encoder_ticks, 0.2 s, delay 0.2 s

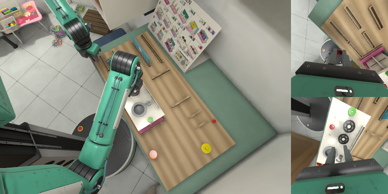R joints 3 6 -31 111 7 -110 96, 404 -83 1003, 0 0 -100, 89 46 0, 27. L joints 61 46 -120 114 43 -58 -59, 345 223 931, 1 0 -100, 53 -85 1, 17. Torso joints 940. Base. Camera 321 -348 1620, 16 32 -93, 81 -58 -6
2079,2114,1691,3312,2126,795,3141,27,2744,2570,681,3350,2537,1392,1378,17,940,0,0,2048

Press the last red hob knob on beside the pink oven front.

2156,2189,1794,3235,2227,825,3046,30,2694,2493,813,3378,2576,1248,1773,0,940,0,0,2048
